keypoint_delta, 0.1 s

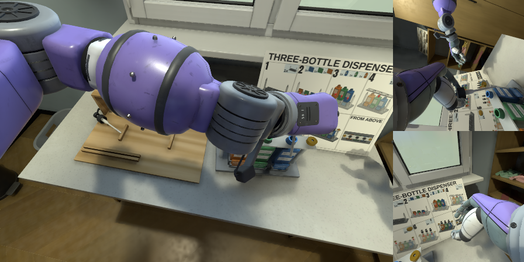R 461 332 227, -42 78 47, 74 0 67, 32, tips 15 24 124, 24 71 125, 6 70 125, -10 40 66. L 209 290 236, 30 72 63, -95 27 15, 14, tips 15 -26 124, 16 -66 125, 6 -45 63, -10 -42 56. Base. Head 3 54. Camera 573, 0 81 58, 100 0 0

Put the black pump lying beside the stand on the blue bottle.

R500500500503500503496500497t500500500i500500500m500499500r500500500 L517505508520484510493495509t502483496i502516496m500500500r500499499 B500500500 E500499
